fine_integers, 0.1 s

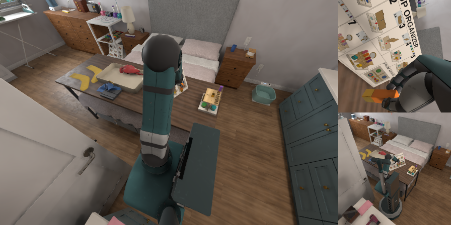R 107 -558 1061, -40 -36 -84, 67 -74 0, 15, tips 14 29 125, 21 58 126, 4 60 125. Base. Head -70 55. Camera -39 105 1648, 20 -54 -82, -94 -34 0
10720,-55770,106068,26428,10246,-7764,1532,1415,2888,12466,2107,5801,12572,394,6040,12527,0,0,0,-12220,9584

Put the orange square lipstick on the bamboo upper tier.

10869,-55799,106067,26430,10238,-7820,3,1527,3753,12247,2078,5180,12344,427,5920,12460,2215,-70,-696,-12199,9589
